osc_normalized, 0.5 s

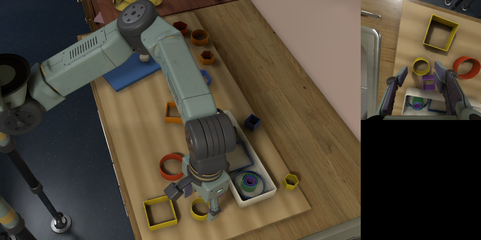R 566 -363 977, 0 0 -100, -24 97 0, 62. Base. Camera 402 -672 1727, 21 56 -80, 94 -34 1

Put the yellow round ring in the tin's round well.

[0.004, 0.004, -0.132, 0.000, 0.000, 0.000, 0.07, 0.000, 0.000, 0.000]
